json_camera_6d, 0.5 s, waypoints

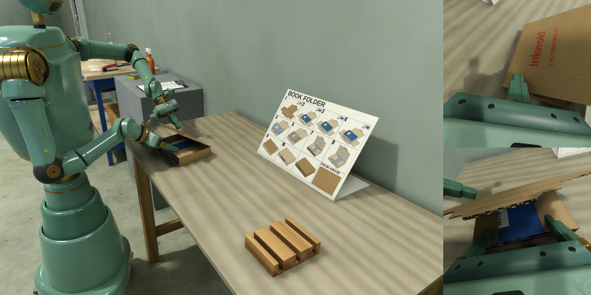R -223 -13 1280, 66 29 70, 61 34 -72, 110. L -201 -99 1393, 56 82 -9, -68 40 -62, 0. Base. Camera 592, -1 -90 -43
{"right": {"position": [-0.223, -0.013, 1.280], "rotation": [0.442, -0.895, -0.050, 0.608, 0.341, -0.717], "gripper": 0.110}, "left": {"position": [-0.201, -0.099, 1.393], "rotation": [0.474, -0.411, -0.778, -0.676, 0.396, -0.621], "gripper": 0.000}, "base": [0.000, 0.000, 0.000]}

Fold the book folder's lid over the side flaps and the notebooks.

{"right": {"position": [-0.223, -0.009, 1.281], "rotation": [0.454, -0.890, -0.049, 0.608, 0.350, -0.713], "gripper": 0.110}, "left": {"position": [-0.211, -0.104, 1.382], "rotation": [0.494, -0.360, -0.791, -0.684, 0.401, -0.609], "gripper": 0.000}, "base": [0.000, 0.000, 0.000]}
